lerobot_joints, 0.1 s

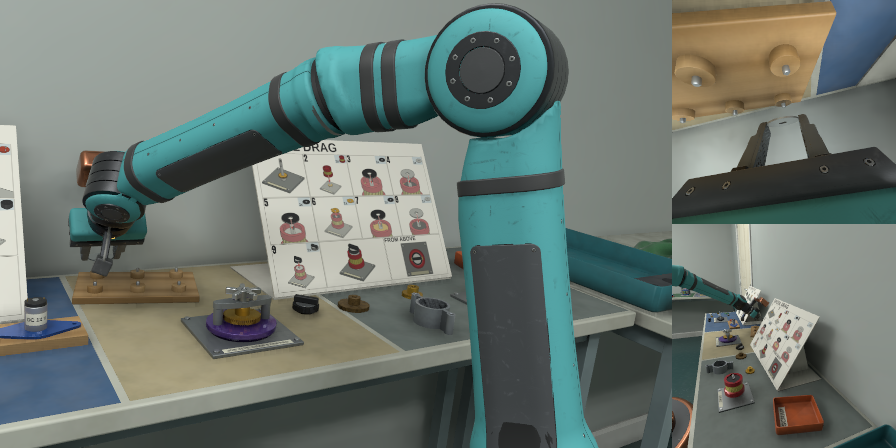R joints -38 8 108 -54 32 73, 736 403 58, 76 5 -65, -7 100 0, 40. Camera -346 477 376, 88 -42 -22, -41 -91 10
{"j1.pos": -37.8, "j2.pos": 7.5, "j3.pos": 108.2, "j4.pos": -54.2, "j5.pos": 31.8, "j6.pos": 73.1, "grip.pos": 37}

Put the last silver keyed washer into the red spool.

{"j1.pos": -36.2, "j2.pos": 2.4, "j3.pos": 110.4, "j4.pos": -54.3, "j5.pos": 32.0, "j6.pos": 71.1, "grip.pos": 28}
